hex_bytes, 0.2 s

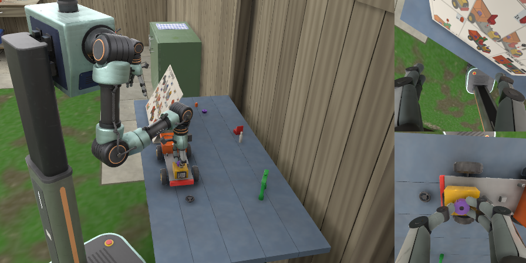R -37 863 1205, 1 100 0, -29 0 96, 17, tips 0 -17 144, 12 18 146, -12 17 146. L -297 788 1769, 0 100 0, 67 0 -74, 126, tips 0 75 145, 12 -74 147, -12 -74 147. Base. Camera 1778, 2 51 86, 100 -4 0

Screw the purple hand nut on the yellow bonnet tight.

81080680B7FF7F3CC1FC6800800800800800800800800800800800800800800800000800800800800800800800800800800800800
